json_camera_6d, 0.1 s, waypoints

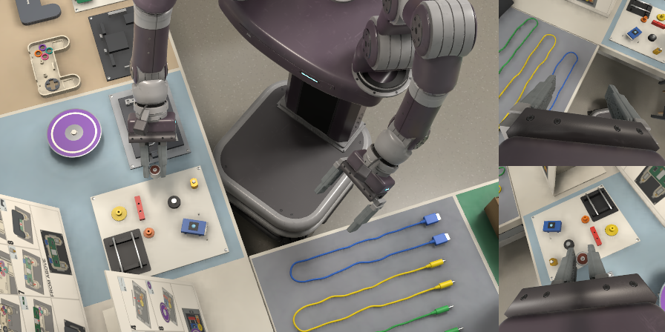R -199 9 1567, 0 91 42, -100 3 -6, 24. L 181 84 1516, -54 68 49, -59 -72 36, 94. Base. Camera 1521, 4 -40 -92
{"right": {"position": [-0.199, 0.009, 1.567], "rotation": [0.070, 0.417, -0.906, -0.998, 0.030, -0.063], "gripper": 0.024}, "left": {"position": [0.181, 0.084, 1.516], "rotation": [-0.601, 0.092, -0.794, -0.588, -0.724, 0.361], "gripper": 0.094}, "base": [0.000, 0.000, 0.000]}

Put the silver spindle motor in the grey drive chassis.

{"right": {"position": [-0.205, -0.018, 1.579], "rotation": [0.075, 0.416, -0.906, -0.997, 0.037, -0.065], "gripper": 0.000}, "left": {"position": [0.181, 0.084, 1.516], "rotation": [-0.601, 0.092, -0.794, -0.589, -0.723, 0.362], "gripper": 0.094}, "base": [0.000, 0.000, 0.001]}
